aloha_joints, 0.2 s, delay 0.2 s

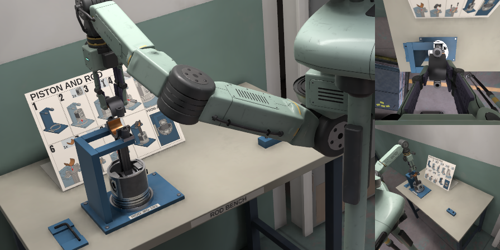R joints -61 117 75 80 65 108 -1, 724 142 1079, 0 0 -100, -43 -91 0, 35. Torso joints 609. Base. Camera -239 1142 1711, 53 -71 -47, -83 -54 -11
[-1.072, 2.041, 1.306, 1.395, 1.134, 1.889, -0.017, 0.29, 0.609, 0.000, 0.000, 0.000]

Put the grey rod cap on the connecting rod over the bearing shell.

[-1.084, 2.019, 1.315, 1.441, 1.144, 1.860, -0.039, 0.20, 0.609, 0.000, 0.000, 0.000]
